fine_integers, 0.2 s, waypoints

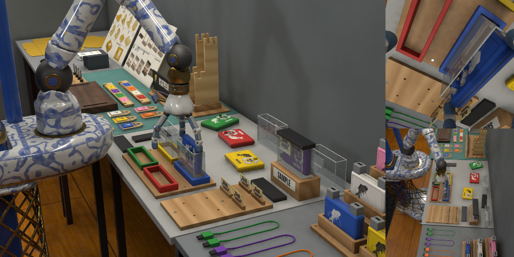R 359 -250 129, -6 0 -100, 100 -1 -6, 134, tips 0 -73 148, 66 38 148, -65 37 148. Base. Camera -216 -1772 780, 35 87 -35, 92 -39 -4
35857,-24966,12859,-22087,-21799,699,13372,0,-7290,14752,6642,3761,14757,-6539,3745,14765,0,0,0

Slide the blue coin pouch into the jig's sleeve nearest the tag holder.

36360,-24989,13147,-21852,-21569,1085,13104,0,-7232,14770,6472,3717,14862,-6375,3698,14821,-13,-13,0
